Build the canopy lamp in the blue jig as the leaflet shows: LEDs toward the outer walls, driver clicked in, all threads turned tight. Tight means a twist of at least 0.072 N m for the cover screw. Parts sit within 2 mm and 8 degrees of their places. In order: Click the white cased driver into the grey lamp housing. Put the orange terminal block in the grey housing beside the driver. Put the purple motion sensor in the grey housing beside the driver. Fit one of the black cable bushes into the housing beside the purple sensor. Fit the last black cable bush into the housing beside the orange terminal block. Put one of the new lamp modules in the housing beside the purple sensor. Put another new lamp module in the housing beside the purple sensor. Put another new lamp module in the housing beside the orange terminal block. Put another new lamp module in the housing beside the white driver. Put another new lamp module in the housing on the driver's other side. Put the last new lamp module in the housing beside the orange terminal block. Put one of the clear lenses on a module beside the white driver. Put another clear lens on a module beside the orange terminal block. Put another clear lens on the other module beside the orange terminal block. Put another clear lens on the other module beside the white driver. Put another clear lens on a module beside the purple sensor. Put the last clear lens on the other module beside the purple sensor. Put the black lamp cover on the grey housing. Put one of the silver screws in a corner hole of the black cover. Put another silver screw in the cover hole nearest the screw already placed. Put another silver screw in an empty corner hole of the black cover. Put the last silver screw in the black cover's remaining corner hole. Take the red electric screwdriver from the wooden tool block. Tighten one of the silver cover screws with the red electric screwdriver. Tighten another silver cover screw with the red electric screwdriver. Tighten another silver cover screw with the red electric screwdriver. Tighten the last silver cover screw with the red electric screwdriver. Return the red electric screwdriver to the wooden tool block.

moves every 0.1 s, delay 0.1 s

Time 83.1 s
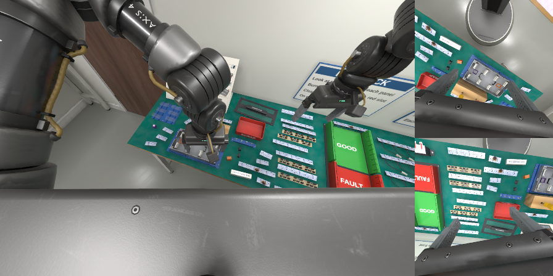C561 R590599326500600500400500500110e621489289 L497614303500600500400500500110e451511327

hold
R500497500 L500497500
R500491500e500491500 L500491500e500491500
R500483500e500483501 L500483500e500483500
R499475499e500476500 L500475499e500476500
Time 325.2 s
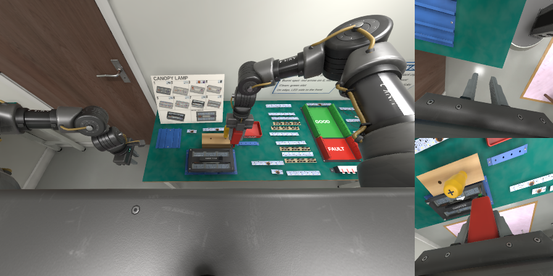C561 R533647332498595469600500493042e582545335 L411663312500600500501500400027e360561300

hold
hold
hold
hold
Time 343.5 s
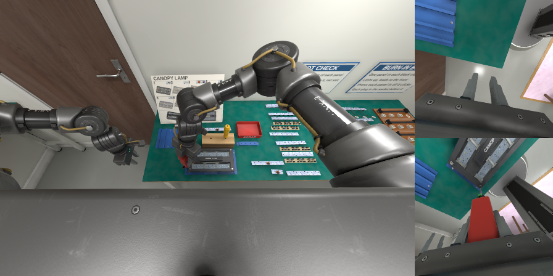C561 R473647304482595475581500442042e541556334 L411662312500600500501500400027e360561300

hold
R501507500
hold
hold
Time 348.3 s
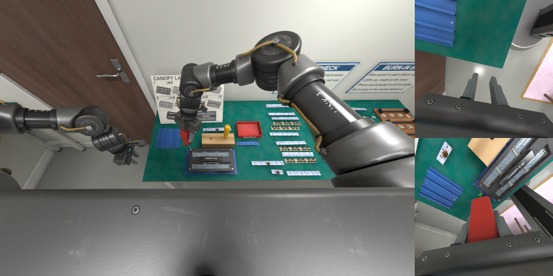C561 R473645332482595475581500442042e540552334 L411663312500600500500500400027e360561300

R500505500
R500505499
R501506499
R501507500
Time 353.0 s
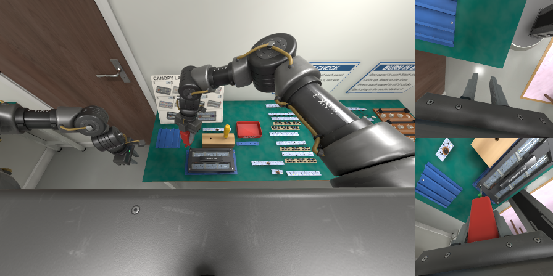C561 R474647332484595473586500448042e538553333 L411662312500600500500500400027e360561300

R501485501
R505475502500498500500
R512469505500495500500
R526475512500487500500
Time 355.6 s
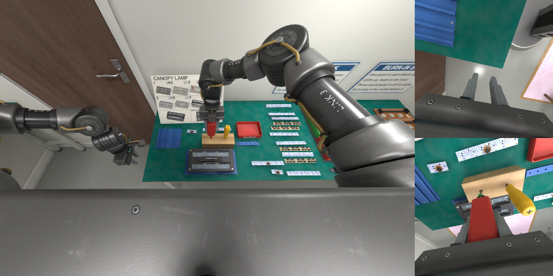C561 R504653347500595469600500501042e545551335 L411663312500600500501500400027e360561300

R500503499
hold
hold
R500500499500500500522
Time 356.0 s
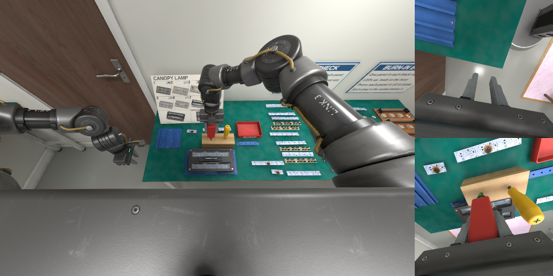C561 R504656347500595469600500501042e544554334 L411662312500600500500500400027e360561300

hold
hold
hold
hold
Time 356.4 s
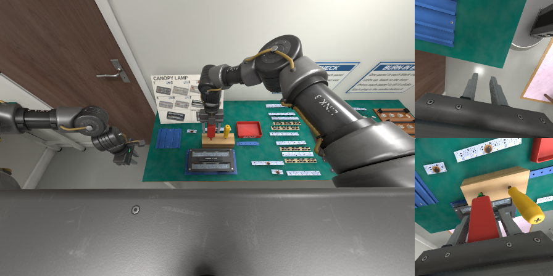C561 R504656347500595470600500501064e545554335 L411662312500600500501500400027e360561300

hold
R500490503
R500471509
R500456515
R500452515
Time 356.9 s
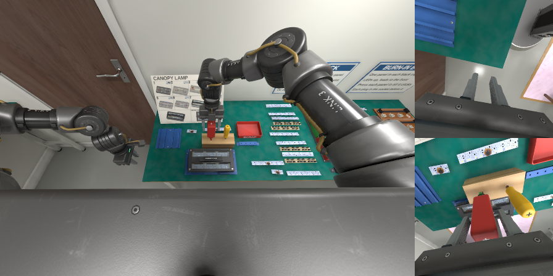C561 R504649349500595470600500501064e545551335 L411662312500600500501500400027e360561300

R503453511
R508458504
R517466491
R528475477
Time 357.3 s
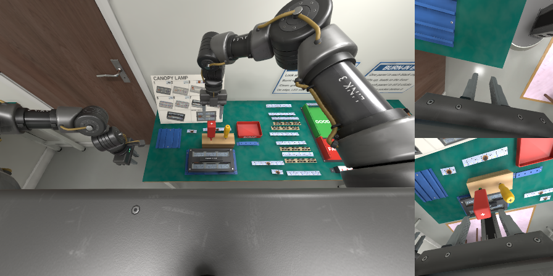C561 R506631353500595470600500501064e547537335 L411663312500600500500500400027e360561300

R536480466
R538482462e555481498
R534484466
R526487472
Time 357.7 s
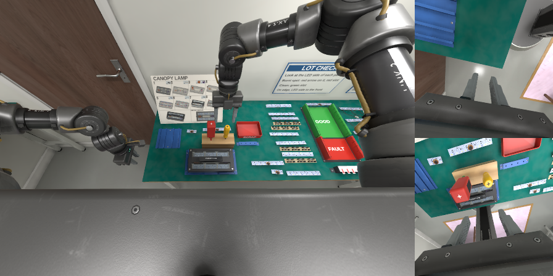C561 R519623340500595470600500501064e566529335 L411663312500600500501500400027e359562300

R517492481
R508496490
hold
hold
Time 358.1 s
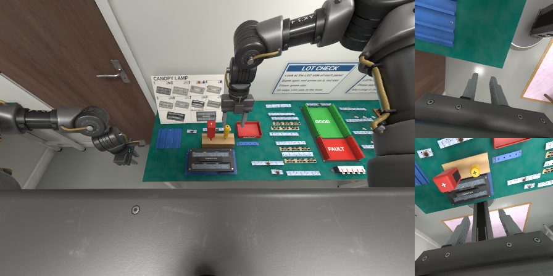C561 R526620333500595470600500501064e578526333 L411663312500600500501500400027e360562300

hold
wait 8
R501500500
hold
hold
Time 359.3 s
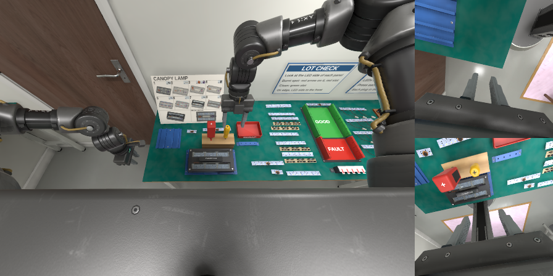C561 R526620333500595469600500501064e578526333 L411663312500600500501500400027e360562300

hold
hold
hold
hold
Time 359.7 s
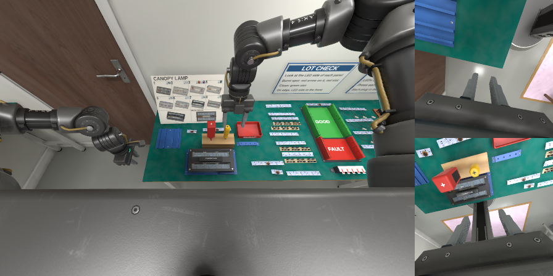C561 R526620333500595469600500501064e578526333 L411663312500600500501500400027e360562300

done
